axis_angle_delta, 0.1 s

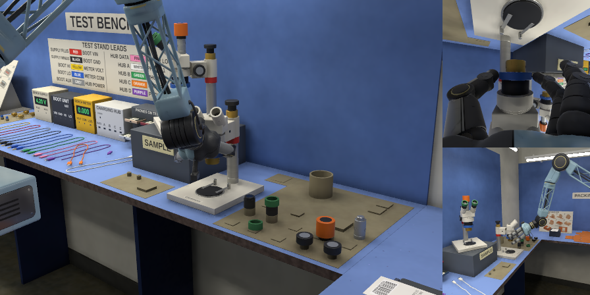R 841 17 151, 83 32 -46, -35 94 2, 71, tips 0 -49 176, 30 95 176, 0 45 178, -30 95 176. Base. Camera -322 -855 599, 78 56 -29, 58 -82 -2

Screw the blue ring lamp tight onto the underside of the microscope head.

position: 0.1 0.1 0.1; rotation: -0.01 -0.01 -1.00 12.2; gripper: 7.1; thumb: 0.0 0.1 0.0; index: 0.0 1.8 -0.9; middle: 0.0 0.0 0.0; ring: 0.0 2.1 -1.2
base: 0.0 0.0 0.0
